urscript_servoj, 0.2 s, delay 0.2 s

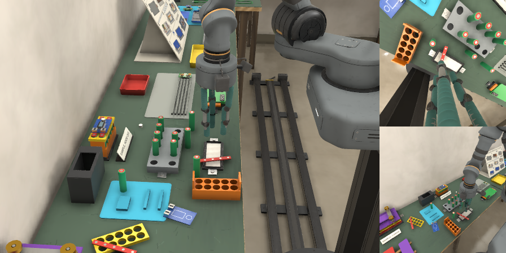R joints 29 -53 21 147 -3 14 -55, 394 10 120, 0 0 -100, 96 -27 0, 35. Torso joints 802. Base. Camera 388 1011 762, 6 -84 -54, -100 -7 0
servoj([0.5135, -0.9266, 0.3579, 2.5733, -0.0476, 0.2448, -0.9614])
rq_move(186)
set_torso([0.802])
set_base([0.000, 0.000, 0.0000])

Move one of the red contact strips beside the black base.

servoj([0.5084, -0.9186, 0.3298, 2.5733, -0.0573, 0.2763, -0.9707])
set_torso([0.759])
set_base([0.000, 0.000, -0.0003])
